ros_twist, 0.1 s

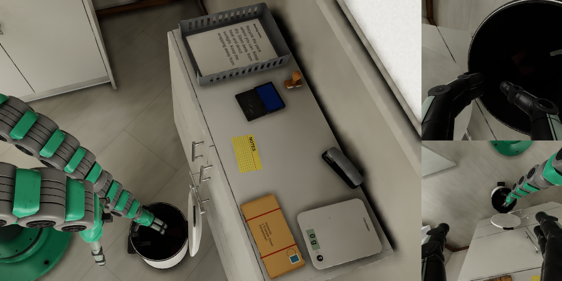R 647 -186 1004, 0 0 -100, -10 99 0, 126, tips 0 -75 146, 12 74 147, -12 74 147. L 736 -64 400, 53 -22 -82, -76 31 -58, 25, tips 0 22 145, 12 -20 146, -12 -20 146. Camera 867 -362 1943, 5 41 -91, 100 0 5

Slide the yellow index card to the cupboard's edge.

right_twist: {linear: {x: 0.000, y: 0.000, z: 0.000}, angular: {x: 0.00, y: 0.00, z: 0.00}}
right_gripper: {position: 0.126}
right_thumb: {thumb_x: 0.000, thumb_y: 0.000, thumb_z: 0.000}
right_index: {index_x: 0.000, index_y: 0.000, index_z: 0.000}
right_middle: {middle_x: 0.000, middle_y: 0.000, middle_z: 0.000}
left_twist: {linear: {x: 0.000, y: 0.000, z: 0.070}, angular: {x: 0.00, y: 0.00, z: 0.00}}
left_gripper: {position: 0.027}
left_thumb: {thumb_x: 0.000, thumb_y: 0.027, thumb_z: 0.000}
left_index: {index_x: 0.000, index_y: -0.031, index_z: 0.002}
left_middle: {middle_x: 0.000, middle_y: -0.037, middle_z: 0.000}
